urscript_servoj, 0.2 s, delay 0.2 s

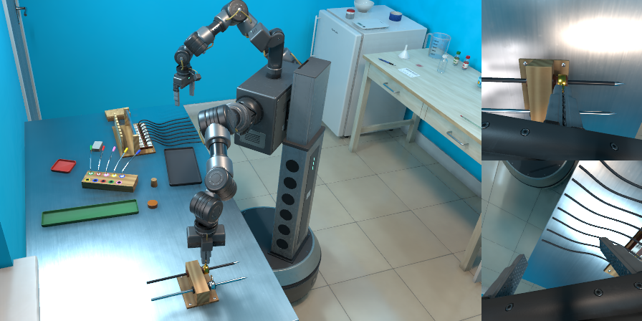R joints 137 -12 -121 93 -45 44 -160, 453 63 940, 0 0 -100, 0 100 0, 110. L joints 20 123 -138 61 40 55 -135, -128 837 886, 0 0 -100, -80 -59 0, 2. Torso joints 559. Base. Camera -691 1789 2009, 36 -74 -56, -88 -47 5
servoj([2.3946, -0.2059, -2.1064, 1.6193, -0.7836, 0.7677, -2.7945]) # right
rq_move(0) # right
servoj([0.3428, 2.1472, -2.4154, 1.0700, 0.7060, 0.9669, -2.3481]) # left
rq_move(251) # left
set_torso([0.559])
set_base([0.000, 0.000, 0.0000])

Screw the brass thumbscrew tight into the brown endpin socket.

servoj([0.3429, 2.1533, -2.3972, 1.0812, 0.6703, 0.9707, -2.2810]) # left
rq_move(188) # left
set_base([0.000, 0.000, -0.0001])
